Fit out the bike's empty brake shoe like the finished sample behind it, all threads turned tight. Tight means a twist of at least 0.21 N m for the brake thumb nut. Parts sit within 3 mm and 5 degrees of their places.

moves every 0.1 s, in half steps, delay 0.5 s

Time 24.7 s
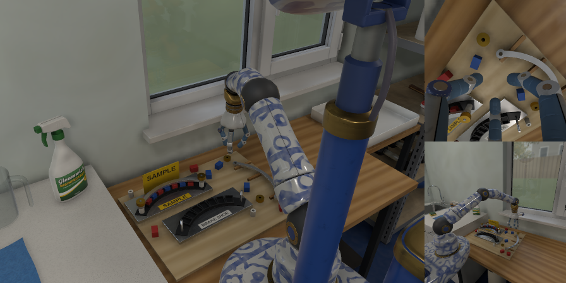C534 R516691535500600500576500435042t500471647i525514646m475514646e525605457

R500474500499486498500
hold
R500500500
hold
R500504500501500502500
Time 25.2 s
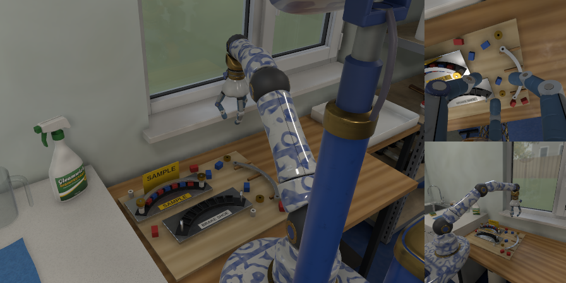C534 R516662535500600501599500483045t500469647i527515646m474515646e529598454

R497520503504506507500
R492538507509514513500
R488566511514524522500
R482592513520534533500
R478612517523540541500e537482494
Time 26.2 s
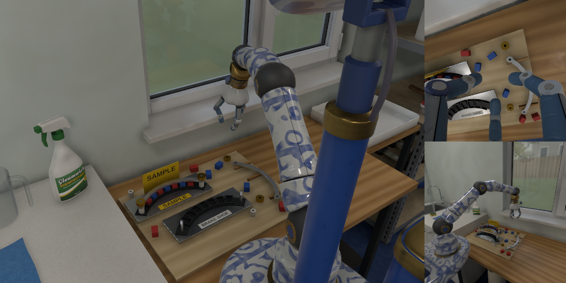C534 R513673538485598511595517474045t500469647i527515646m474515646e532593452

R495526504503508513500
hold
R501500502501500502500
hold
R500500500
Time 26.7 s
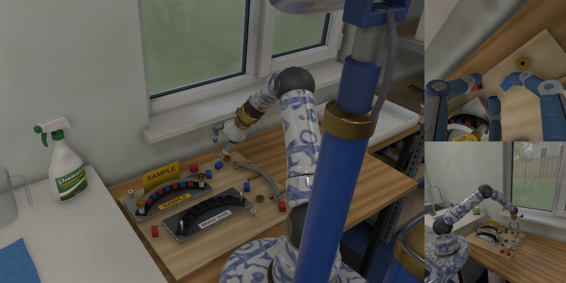C534 R507701542457584534568554451045t500469647i527515646m474515646e547599457

R497502500
R493510495
R489522494
R486536491500502500500
R488544489
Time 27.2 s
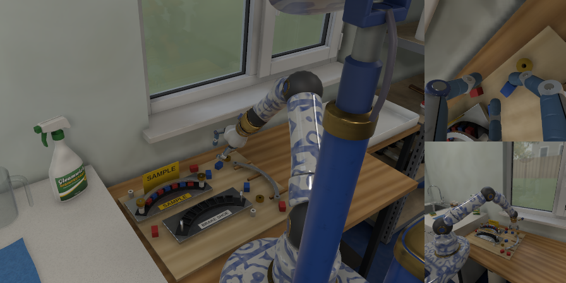C534 R506705543454581537563559450045t500469647i527515646m474515646e551602459

R493538492
R499530498
R501516502
hold
hold
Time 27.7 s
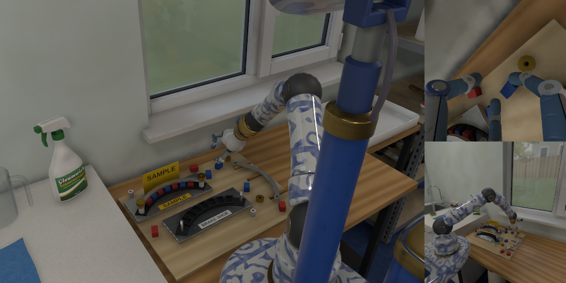C534 R504710542454581537563559450045t500469647i527515646m474515646e551604460

Rt500503500i498499500m502499500
Rt500505500i496498500m504498500
Rt500505500m504498500
Rt500505500i496498500m504498500
Rt500504500i496498500m504497500
Rt500501500i499500500m501499500
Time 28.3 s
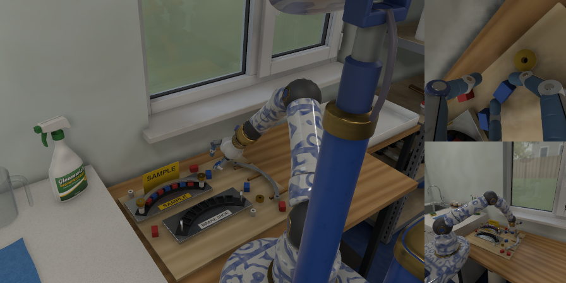C534 R503716541454581537563559449045t500470647i527515646m474515646e552609462

Rt500503499i496498498m504497498
Rt500504498i494497497m507497497
Rt500505498i493496497m508496497
hold
hold
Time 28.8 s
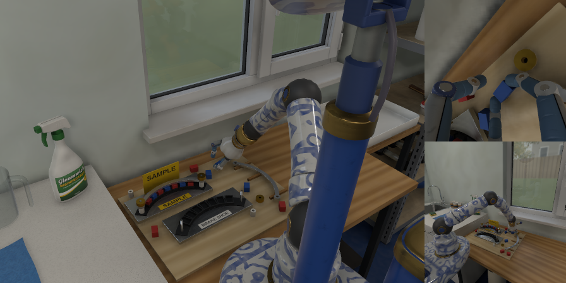C534 R503716541454581537563559449033t500477647i522513647m478512647e552609462

Ri493498498
hold
R500496500
R500484500
R500470494499498498500
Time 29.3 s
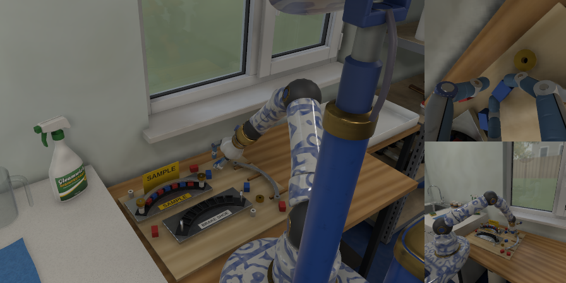C534 R503716541454581537563559449027t500482645i522510646m479510646e552609462

R501462470499486498500
R502462445500472500500
R506472418501458502500
R504482398503446503500
R504486388505442506500e570482476
R504488388506442510500
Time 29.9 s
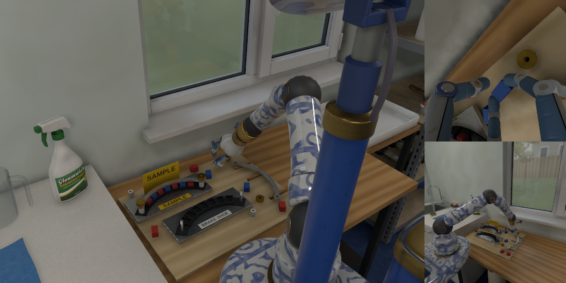C534 R503712540454581536564559450027t500482644i521510646m479510646e551606461

R506488388509444513500
R505488390509446516500
R504490398510450518500
R502496414509456516500
R501510443505472512500
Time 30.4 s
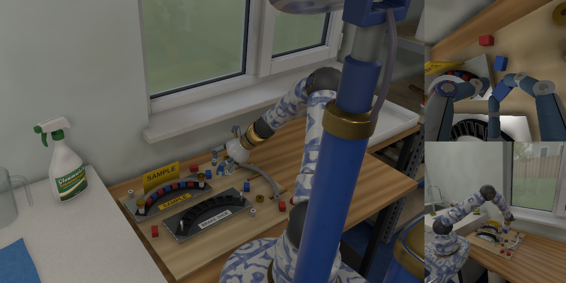C534 R504706514440579516577562483027t500482644i521510646m479510646e564597455

R500524473502486506500
R501518492
hold
R500500500
hold
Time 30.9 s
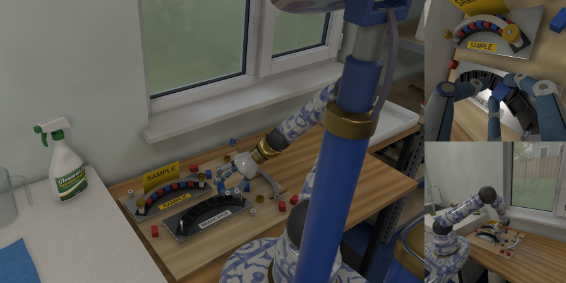C534 R504704488428569494567571522027t500482644i521510646m479509646e579597449

hold
R500506497502496499500
R499514496502494496500
R499514498
R499508498
R503504497
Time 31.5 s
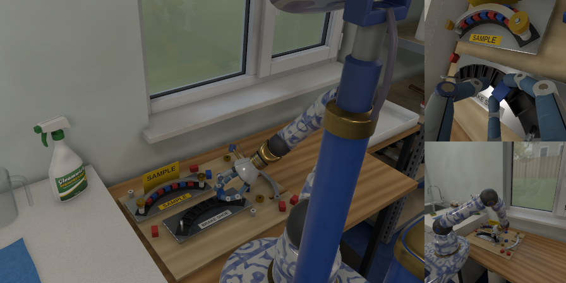C534 R504707486428568491565572524027t500482644i521510646m479510646e582601450

hold
R504500499500498500500
R503500497
R500502497498500491500
R497504500495500485500
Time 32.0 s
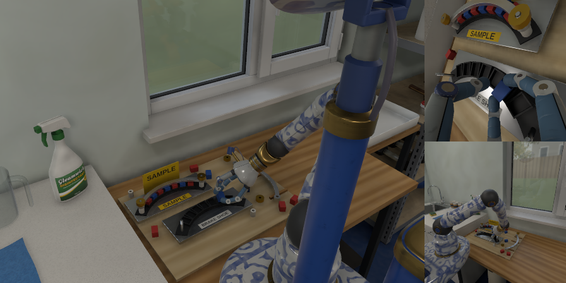C534 R504710485429570490566571527027t500482644i521510646m479509646e580602452

R491506502494500481500
R491506502492500478500
R491502502492500478500
R491500502494500481500
hold
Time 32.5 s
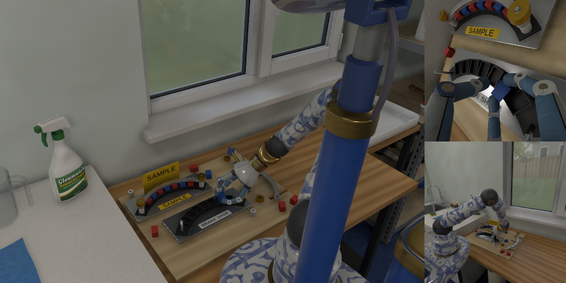C534 R505710485432572489568568526027t500482644i522509646m480509646e579601452

hold
hold
R500500500
Rm506499498
Rt500497501i496501499m503501499
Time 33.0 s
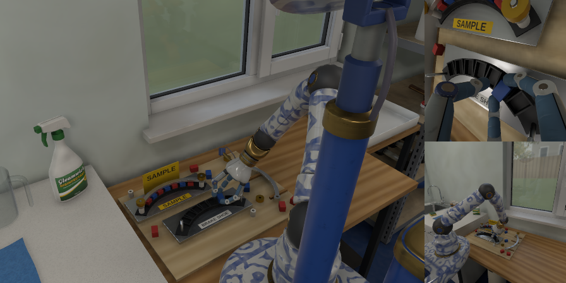C534 R503711485445582484579557523027t500482644i522510646m480509646e564595453

Rt500491502i502504500m497504500
Rt500487502i505506501m494506501
Ri506505501m494505501
hold
Ri502501500
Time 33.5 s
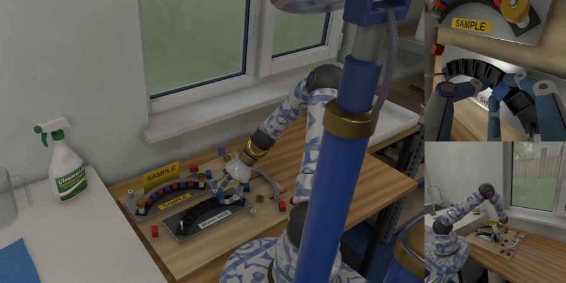C534 R503712486445582484579557523027t500482644i522510646m480509646e563595453

hold
hold
hold
R500496500
R500490500
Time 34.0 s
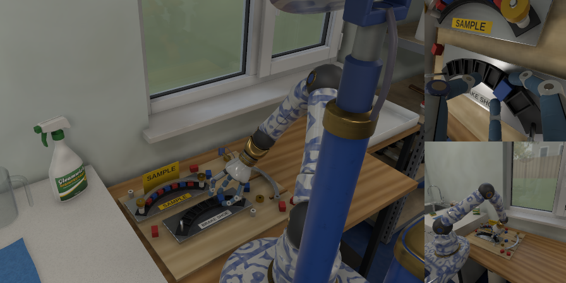C534 R503712486445582484579557523047t500469647i527516647m473516647e563595453

R500476500
R504462499500502497500m501499500
R520444493500508484500t500504499i495497499m506497498
R541436486498516467500t500502500i498499500m503499500
R570456474499530448500t500501500m502499500
R592484468502542432500t500509497i489494496m512493496
R590514472506542437500t500502500i499499500m502499500
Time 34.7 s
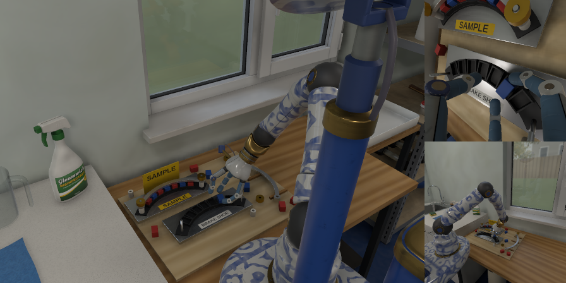C534 R504708486445582484579557522047t500469647i527516647m473516647e563593452

R572536480508534448500t500501501i500500501
R543544489506520468500t500509497i488493495m512493495e454508505
R517540496505508485500t500500501i500500501m499500501e478516517
R506526498t500505499i494496498m506496498
Rt500496502i506503503m493504503
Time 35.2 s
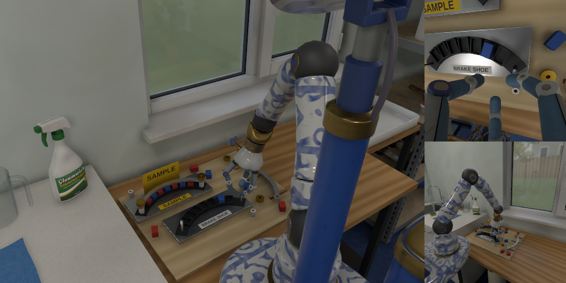C534 R521698480480598495598520499030t500476645i520512645m481511645e548575435

hold
hold
R502510496499500498500
R505522490
R507534486
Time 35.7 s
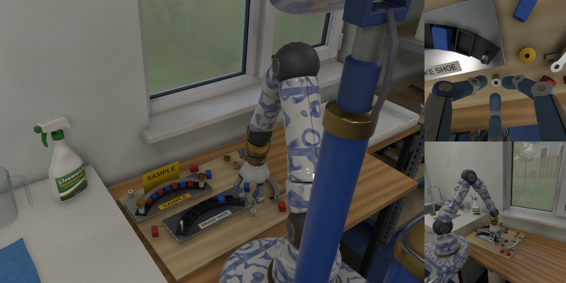C534 R529707478499600500599501487022t500479645i516509644m485509645e539576434

R508542485
R506538489
R505528496
R502514499
R500504500
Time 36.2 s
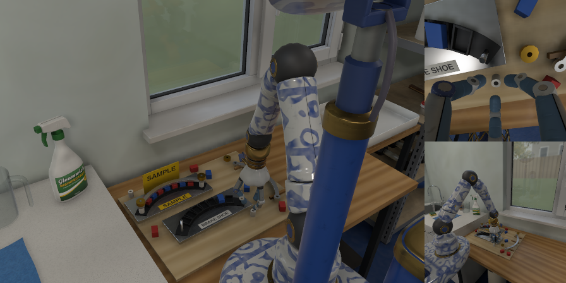C534 R530710477500600500599500487032t500476646i521512646m479512647e538577436

hold
Rt500502500i498499500m502499500
Rt500505500i496498500m504498500
Ri496498500
Rt500505500i496498500m504497500
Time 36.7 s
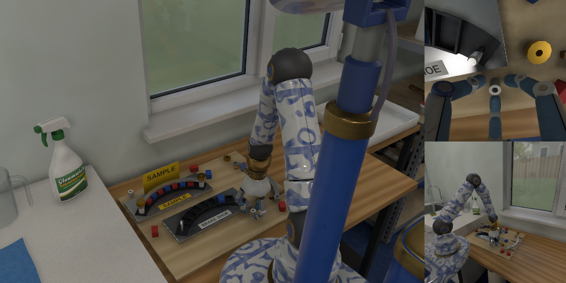C534 R531718475500600500599500487032t500476646i521512647m479512647e537581441

Rt500505500i496498500m504497500
Rt500505500i496498500m504497500
Rt500505500i496498500m505498500
Rt500505500i496497500m505498500
Rt500502499i497498498m504498498
Rt500506496i491495494m510494494
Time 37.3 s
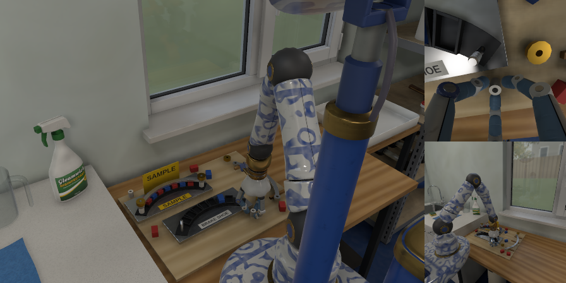C534 R531718475500600500599500487021t500482646i516509647m484509647e537581441

Rt500511493i485491490m515491490
Rt500513493i484491490m516491490
hold
Rt500512494i485492491m515491491
hold
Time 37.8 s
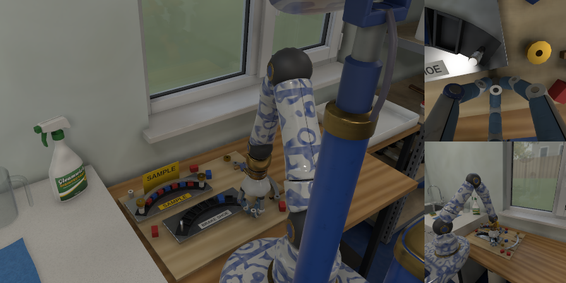C534 R531718475500600500599500487014t500486647i514508647m487508647e537581441

hold
R500484500
R498466501499502498500
R494446508499518498500
R485434519500540500500
R477440531500562500500
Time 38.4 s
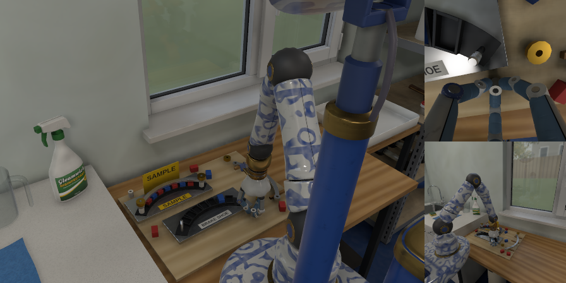C534 R531718475500600500599500487012t500487646i513507646m488507646e537581441

R471456536500576500500
R469466538499578498500e473502494
R474472534499568498500e477504498
R483488523500548500500e481506503
R488502513500530500500e485508507
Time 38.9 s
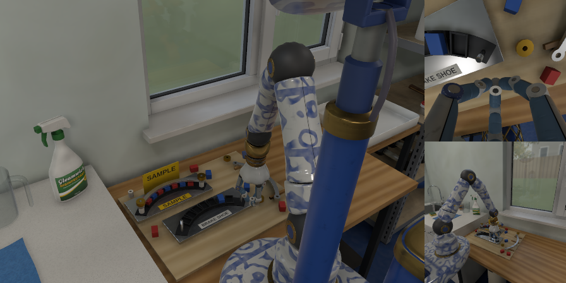C534 R529705478500600500594500467012t500487646i513507646m488507646e536576434

R495506507500514500500e491506505
hold
hold
hold
R500506503500500503500
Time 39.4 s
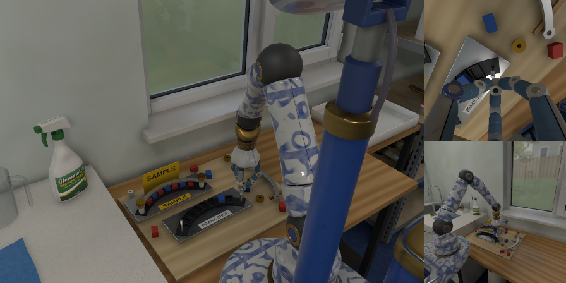C534 R522699486500600499560499420012t500487646i513507646m488507646e529575432

R500510506500500506500
R500512503
R500510500
R500510500
R500508500
hold
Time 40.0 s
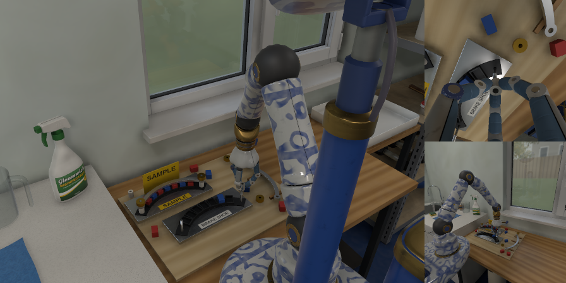C534 R522700487500600499557500418012t500487646i513507646m488507646e528577433

Ri485492492m515490490
R500500500
hold
R500502500
R500512500
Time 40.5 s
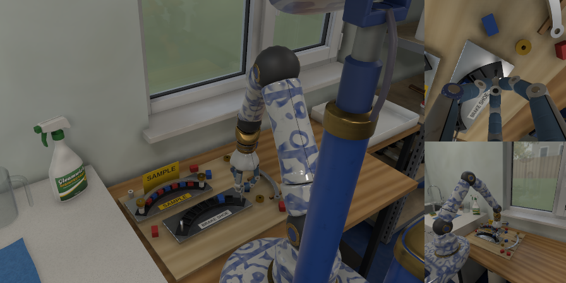C534 R522703487498600499557500418012t500487646i513507646m488507646e529578435

R500524500
R500532500
R500536500
R500534500
R500528500
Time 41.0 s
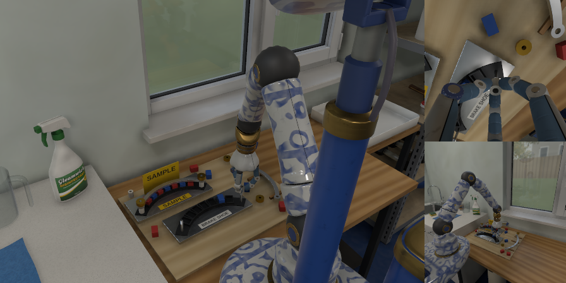C534 R522703487498600499557501418012t500487646i513507646m488506646e529578435

R500516500
hold
hold
Rt500509495i489493494m512493493
Rt500503498i496498498m504498498
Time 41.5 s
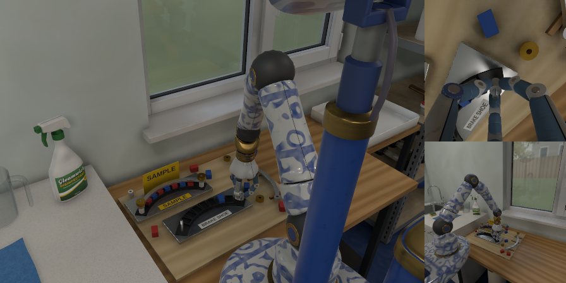C534 R522711487498600499557500418012t500487646i512507646m487506646e527583440

Rt500499500i501500500m499500500
Rt500499500i501501500m499500500
Rt500498500i501501500m499501500
Rt500498500i502501500m498501500
Rt500495500i504502500m496503500
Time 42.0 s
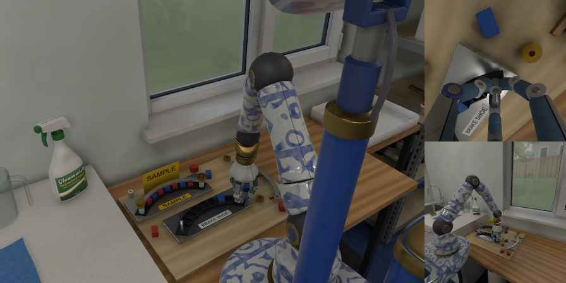C534 R522714487498600499557501418012t500486646i513507646m487507646e527584441

Rt500495500i504502500
Rm497502500
hold
Rm499501500
hold
hold
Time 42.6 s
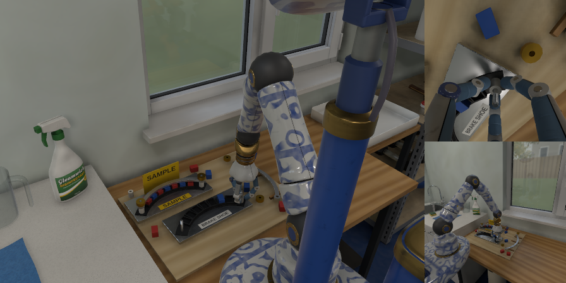C534 R522713487498600499557501418020t500482646i516509646m484509647e527584441

R500496500
R500490500
R500476500
R506462500501500502500t500498501i502501500m499501500
R525450502505496506500
R551448506512492514500t500496500i503502500m498501500
R583470510521490521500t500497500m498501500
